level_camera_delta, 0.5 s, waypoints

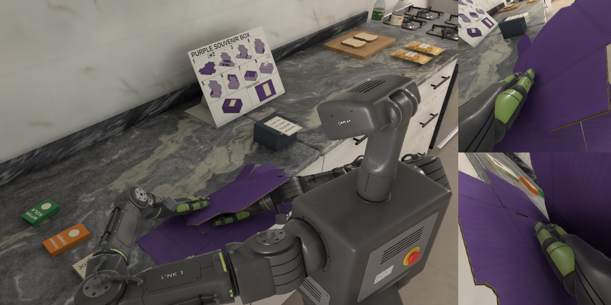R -1 896 900, -36 93 2, -93 -36 4, 30, tips 55 104 74, 27 144 96, 4 154 102, -17 145 97, -40 123 85. L -101 839 841, 40 91 -9, -42 9 -90, 30, tips 55 -104 74, 27 -144 96, 4 -153 102, -18 -145 97, -39 -123 85. Base. Camera 1759, 0 57 82, 100 0 0

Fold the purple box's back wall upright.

R500504500500500497486t500500500i499499502m500492508r499502495l500500500 L505510493494505503485t500500500i503518515m501506506r500500500l500500500 B500500500
